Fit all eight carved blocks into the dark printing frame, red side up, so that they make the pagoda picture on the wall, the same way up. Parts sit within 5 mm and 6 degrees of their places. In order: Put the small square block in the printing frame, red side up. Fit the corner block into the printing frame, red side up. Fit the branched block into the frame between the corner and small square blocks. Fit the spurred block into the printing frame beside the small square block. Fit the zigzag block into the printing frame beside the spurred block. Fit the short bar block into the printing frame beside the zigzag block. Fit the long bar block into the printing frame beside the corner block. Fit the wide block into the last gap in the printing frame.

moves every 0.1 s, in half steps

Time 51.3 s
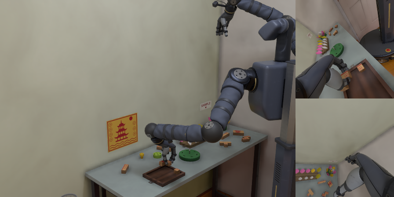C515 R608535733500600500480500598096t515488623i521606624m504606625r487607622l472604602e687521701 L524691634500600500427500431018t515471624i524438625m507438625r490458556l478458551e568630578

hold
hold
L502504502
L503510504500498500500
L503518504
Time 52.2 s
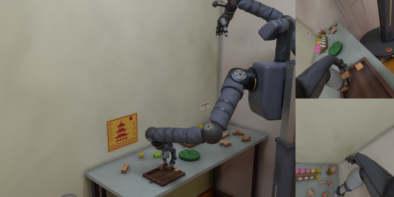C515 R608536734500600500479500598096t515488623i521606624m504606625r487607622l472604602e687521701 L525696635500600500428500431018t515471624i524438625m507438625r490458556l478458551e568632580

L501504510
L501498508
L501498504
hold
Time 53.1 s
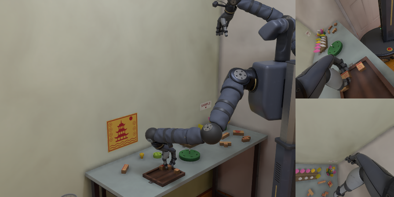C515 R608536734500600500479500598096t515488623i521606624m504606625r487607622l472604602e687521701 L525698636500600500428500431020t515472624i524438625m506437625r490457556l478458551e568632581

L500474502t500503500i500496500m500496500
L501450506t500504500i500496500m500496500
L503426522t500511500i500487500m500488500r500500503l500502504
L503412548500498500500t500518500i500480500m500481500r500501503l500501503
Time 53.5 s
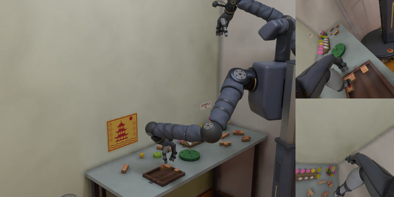C515 R608535733500600500479500598096t515488623i521606624m504606625r487607622l472604602e687521701 L525688638500600500428500431031t515478624i524431625m506431625r490458557l478459551e567630579

L505424580500494500500t500517500i500481500m500481500r500501507l501502506
L506448604500490498500t500511500l501500503e456498532
L504470619500486498500l500500503e451504543
L507484624502482500500r500500502l500500502e453510553
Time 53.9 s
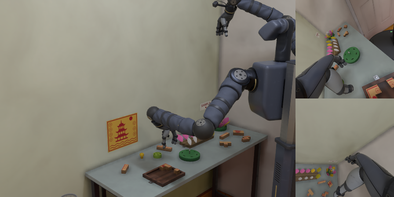C515 R608536734500600500480500598096t515488623i521606624m504606625r487607622l472604602e686522701 L526675659500600499433499426066t515494624i524413625m506413625r490459563l478460557e558629585

L511494626502480500500r500500502e457512556
L517498625502480500500r500500502
L527500623502480502500l501500501
L537500620502480502500
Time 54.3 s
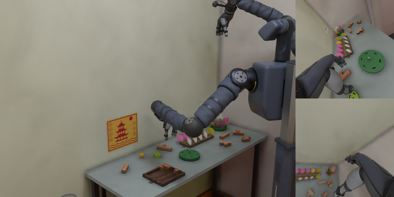C515 R608535734500600500480500598096t515488623i521606624m504606625r487607622l472604602e686522700 L530675686500600499445500417067t515494624i524413625m506412625r490459565l478460558e549631598

L552500614502480500500
L567500604502480500500l500501501
L585500589502480502500
L599502575502480502500
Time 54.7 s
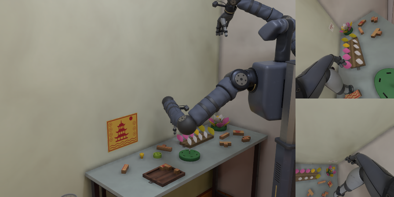C515 R608536734500600500480500598096t515488623i521606624m504606625r487607622l472604602e686522700 L544675708500600499457499410067t515494624i524413625m506412625r490459566l479461559e544633610

L613500555502480500500
L622500536502480500500e528546528
L625500517502480500500e543556520
L628500505502480500500e553560519
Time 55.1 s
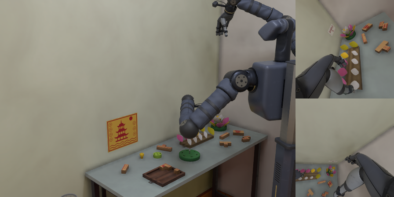C515 R608536734500600500480500598096t515488623i521606624m504606625r487607622l472604602e686522700 L569675716499600500471500404067t515494624i524413625m506412625r490459566l479461560e549642617

L627500497500480498500e562562522
L626502495500480498500
L624510495500482500500
L621518496500486500500
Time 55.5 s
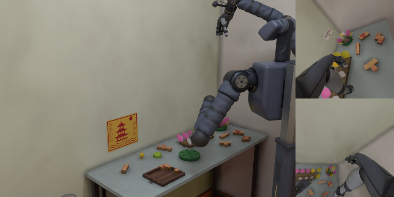C515 R608536734500600500480500598096t515488623i521606624m504606625r487607622l472604602e686522700 L597676715500600500485500401067t515494624i524413625m506412625r490459566l479461560e564655622

L608536495500492500500
L590554496500494500500
L556558496
L526552498
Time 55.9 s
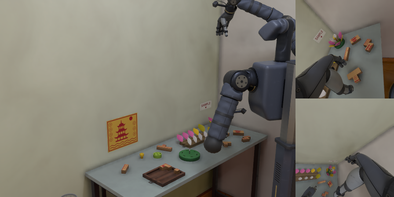C515 R609535734500600500480500598096t515488623i521606624m504606625r487607622l472604602e686522701 L616685714500600500491500400067t515494624i524413625m506412625r490459566l479461560e579663622

L506536499
L500518500
L498506500
L500502500
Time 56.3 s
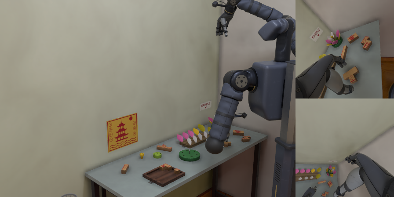C515 R608536734500600500479500598096t515488623i521606624m504606625r487607622l472604602e686521701 L617690714500600500491500400067t515494624i524413625m506412625r490459566l479461560e580663620

hold
hold
hold
L500518500t500495500i500505500m500505500
L500534502
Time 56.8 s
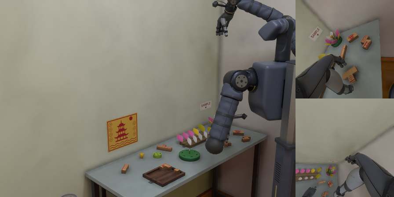C515 R608536734500600500479500598096t515488623i521606624m504606625r487607622l472604602e686521701 L617693714500600500490500400063t515492624i524415625m506415625r490459566l479461560e580662620

L500538500i500505500m500505500
L500530500t500496500i500505500m500505500
L500522500t500496500i500505500m500505500
L502512500t500496500i500505500m500505500
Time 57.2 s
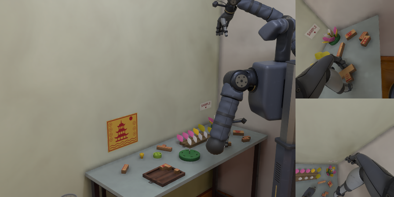C515 R608536734500600500480500598096t515488623i521606624m504606625r487607622l472604602e686521701 L617699715500600500490500400052t515487624i524421625m506421625r490459566l479461560e581662618

L502506500t500496500i500505500m500505500
Lt500496500i500505500m500505500
Lt500496500i500505500m500505500
Lt500501500i500505500m500505500
Lt500494499i499502499m500502499
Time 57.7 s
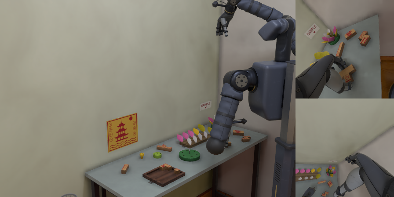C515 R608536734500600500479500598096t515488623i521606624m504606625r487607622l472604602e686521701 L617700715500600500490500400045t515486625i524426626m506426626r490459566l479461560e581662618

L500496500t501486498i499504499m500504498r500500497l501500498
L500476500t501479497i499506499m500506498
L496452501t501482497r500500497l501500497
L482428500500498500500t501482497i499510499m499509498r500500497l501500497
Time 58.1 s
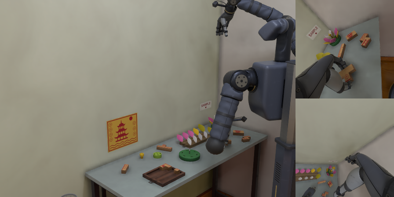C515 R608536734500600500479500598096t515488623i521606624m504606625r487607622l472604602e686521701 L617695715500600500490500400042t515483624i524426626m507426625r490459563l479461557e581662619

L464412499500494500500t501483497i499511498m499510497
L433418499500482500500r500500497l500500498
L409436500500470500500i499510498r500500497l500500498
L391458501500460500500
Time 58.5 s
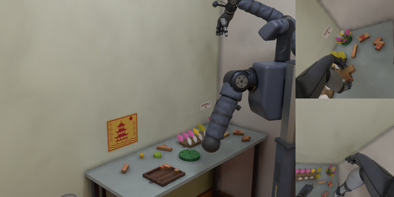C515 R608536734500600500479500598096t515488623i521606624m504606625r487607622l472604602e686521701 L603678715500600500503500400042t515483624i524426626m506426625r490460560l479461554e575661622

L385476500500450500500r500499497l500499498
L380490496498442502500
L380498492498438502500
L379500488500436502500m500509498r499499499l500499499
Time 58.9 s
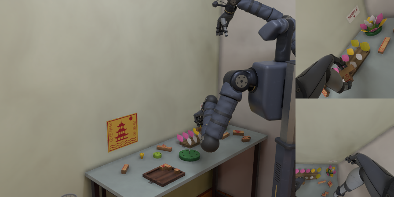C515 R608536734500600500479500598096t515488623i521606624m504606625r487607622l472604602e686521701 L581674714501600500538500407042t515483624i524426626m506426625r490459557l479460553e574660620

L380502480500436502500
L383502470498436500500
L387502459498438500500r500499499l500499499
L394502446500438502500
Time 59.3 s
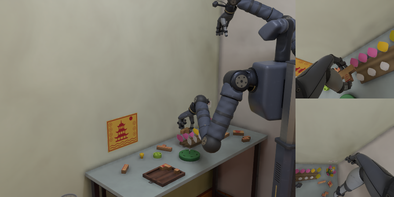C515 R608536734500600500479500598096t515488623i521606624m504606625r487607622l472604602e686521701 L555674709501600500576499435042t515483624i524426626m506426625r490458557l478459552e577661620

L402502433500436502500
L416500417498436502500
L430502403498436502500e517500477
L447502392498436500500
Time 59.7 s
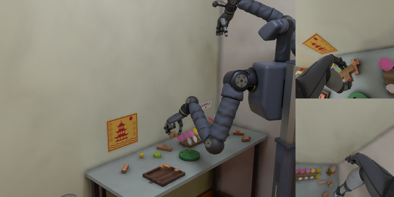C515 R608536734500600500479500598096t515488623i521606624m504606625r487607622l472604602e686522701 L535674694501600501597500476042t515483624i524426626m506426625r490457556l478458551e580662617

L464502386498436500500
L479502380498436500500
L489502378498438500500e544502470
L495502377498438500500e542500470
